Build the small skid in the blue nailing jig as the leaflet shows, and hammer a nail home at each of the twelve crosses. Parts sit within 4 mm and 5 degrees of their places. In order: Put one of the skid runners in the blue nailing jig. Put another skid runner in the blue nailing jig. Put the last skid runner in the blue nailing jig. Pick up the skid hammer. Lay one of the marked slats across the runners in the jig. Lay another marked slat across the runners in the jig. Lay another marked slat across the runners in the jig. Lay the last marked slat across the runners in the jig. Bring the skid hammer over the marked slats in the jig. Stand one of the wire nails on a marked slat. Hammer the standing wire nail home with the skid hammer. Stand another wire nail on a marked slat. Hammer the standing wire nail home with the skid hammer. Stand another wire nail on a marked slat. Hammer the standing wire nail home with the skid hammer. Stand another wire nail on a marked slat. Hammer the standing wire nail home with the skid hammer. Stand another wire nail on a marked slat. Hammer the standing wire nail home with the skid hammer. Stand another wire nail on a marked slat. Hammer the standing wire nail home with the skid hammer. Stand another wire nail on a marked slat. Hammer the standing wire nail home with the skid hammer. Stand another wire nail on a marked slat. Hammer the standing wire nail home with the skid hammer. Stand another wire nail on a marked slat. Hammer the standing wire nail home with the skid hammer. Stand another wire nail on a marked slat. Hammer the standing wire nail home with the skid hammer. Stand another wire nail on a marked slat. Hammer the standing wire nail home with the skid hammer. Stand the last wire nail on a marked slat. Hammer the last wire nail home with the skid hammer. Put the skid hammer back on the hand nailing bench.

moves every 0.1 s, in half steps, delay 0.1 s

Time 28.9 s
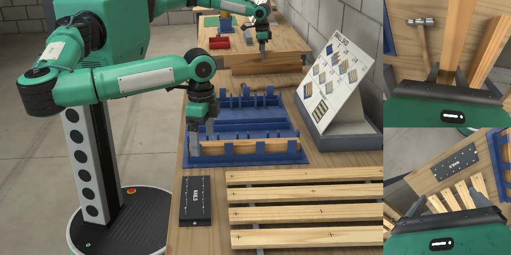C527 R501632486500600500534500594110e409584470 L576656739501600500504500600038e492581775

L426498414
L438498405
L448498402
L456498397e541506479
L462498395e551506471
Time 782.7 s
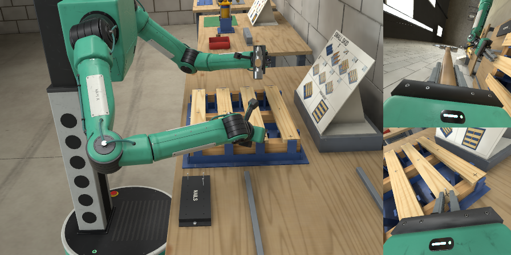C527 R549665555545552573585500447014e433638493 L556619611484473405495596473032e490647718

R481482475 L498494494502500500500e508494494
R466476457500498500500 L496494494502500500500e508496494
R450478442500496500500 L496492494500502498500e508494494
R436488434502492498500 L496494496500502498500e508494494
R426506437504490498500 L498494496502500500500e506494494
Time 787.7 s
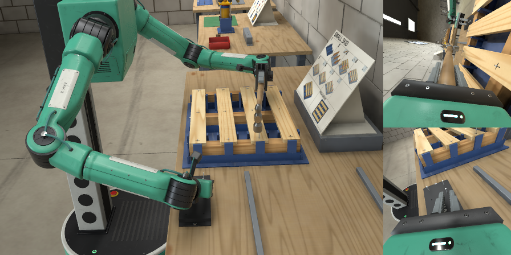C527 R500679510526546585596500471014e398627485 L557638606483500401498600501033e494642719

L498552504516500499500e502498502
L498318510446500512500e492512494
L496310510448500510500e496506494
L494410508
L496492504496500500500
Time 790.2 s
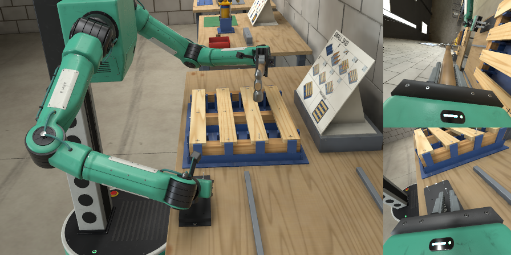C527 R499679510526546585596500471014e398627485 L557625607483491402498600492032e494642719

hold
hold
L500494502
L502520500500500500500
L502650492540498493500e508488504
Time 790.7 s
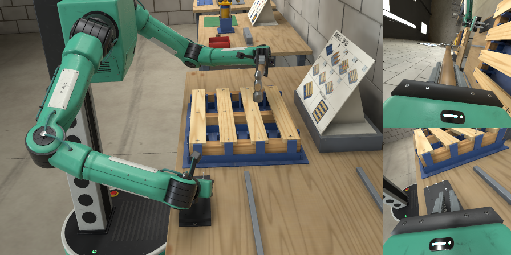C527 R499679510526546585596500471014e398627485 L558625608483492402498600492032e495641719

L498742492568498486500e514480506
L498554504512500498500e502498502
L494348510462500509500e494510498
L496464502508500498500e510486508
L494656498558500486500e518476501
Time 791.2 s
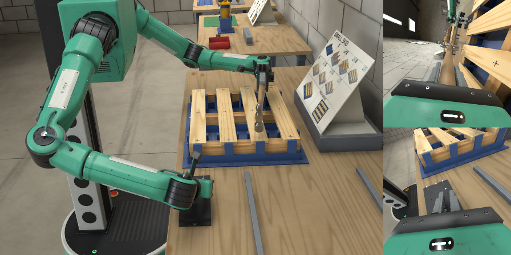C527 R500679510526546585596500471014e398627485 L558638607483502401499600502032e494641719

L498554506516500499500e502498502
L500344510454500510500e494510496
L496470504498500500500e506492506
L494656498552500488500e516480499
L496556506514500500500e500500498
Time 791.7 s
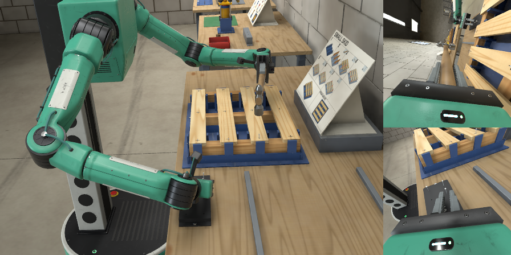C527 R499678510526546585596500471014e398627485 L558638606483508402502600508033e496639720

L500320510446502512500e492514490
L498312512450500510500e498506494
L496412510476500503500e500502494
L496494506
hold
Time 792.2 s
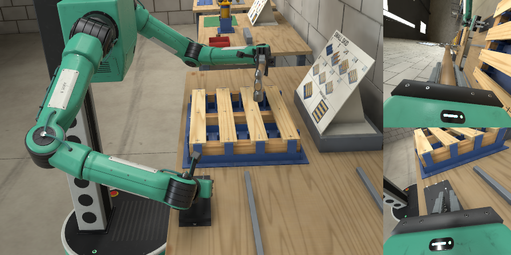C527 R499679510526546585596500471014e398627485 L558625607483493402498600494032e495641719

hold
L500496500
L504520496502500500500
L500650488544500490500e508490496
L496742490572500486500e512486496
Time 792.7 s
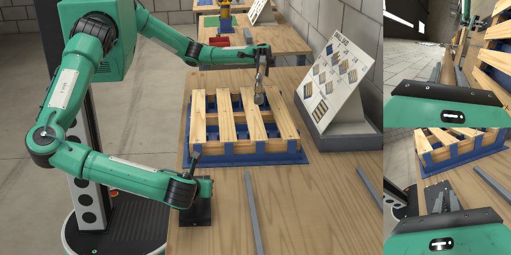C527 R499679510526546585596500471014e398627485 L559627607483497402499600497032e496640719

L496554502512500498500e500502498
L496352510458500511500e494508502
L496466502504500498500e510484510
L494656496558500486500e518474503
L496556506518500497500e502496504
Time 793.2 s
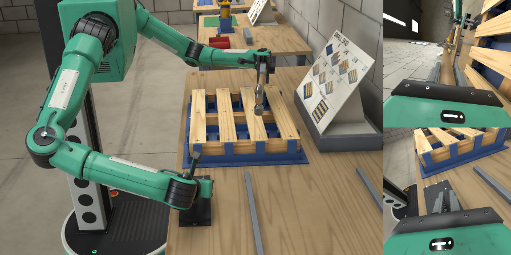C527 R499678510526546585596500471014e398627485 L558638605483507402502600507032e496639719

L502346512456500510500e494508498
L498470504500500500500e506490506
L492656496556500488500e516478499
L494554504516500499500e500500502
L502318512446500512500e492512494
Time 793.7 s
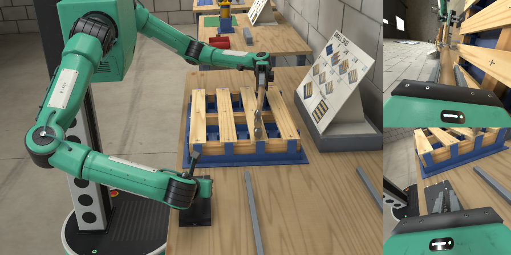C527 R499678510526546585596500471014e398627485 L557652605483522404504597522042e497638719

L501314516450500510500e498504496
L496412512476500503500e500500494
Le498506494
L500494502494500500500
hold
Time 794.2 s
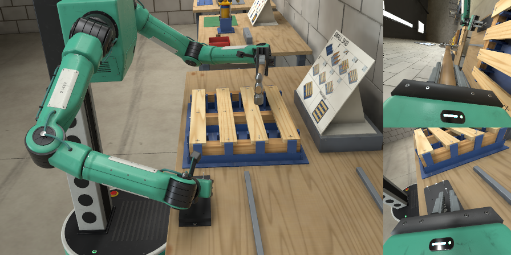C527 R499679510526546585596500471014e398627485 L558625607483496402498600496032e496639720

hold
L498494504
L498520504502500500500
L496650494542500493500e506494502
L494742490570500486500e512488496
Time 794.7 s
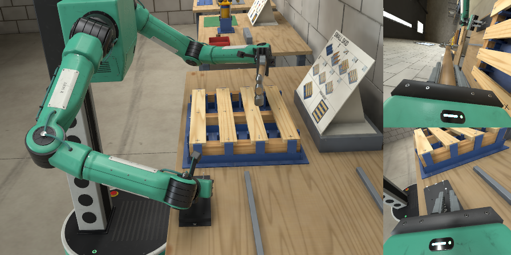C527 R499679510526546585596500471014e398627485 L558627607483499401499600499032e496639720

L496552500512500498500e500502496
L498350510458500509500e494506500
L498466504502500498500e510484510
L494656496556500488500e518476501
L496552504516498499500e502498502
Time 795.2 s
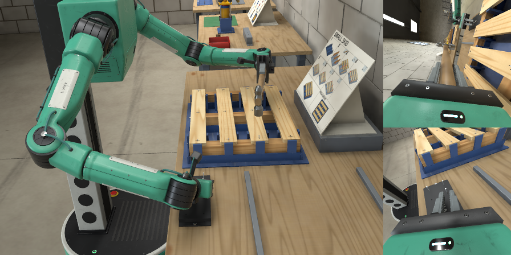C527 R499678510526546585596500471014e398627485 L558638605483509402502600508033e497638720

L502344512456500510500e494508500
L498468506500500500500e506490506
L494654496554500488500e516478497
L496552504516500497500e502498500
L502346514454500510500e494510500
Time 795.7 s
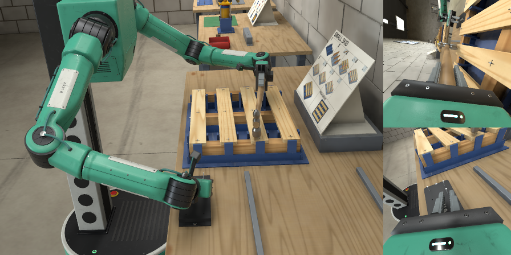C527 R499678510526546585596500471014e398627485 L557651605483522404504597522041e497638720

L498470506498500500500e504492506
R496494502 L494656494554500488500e516480495
L496552502514500500500e500500498
L500320512444500512500e490514496
L501316516448500508500
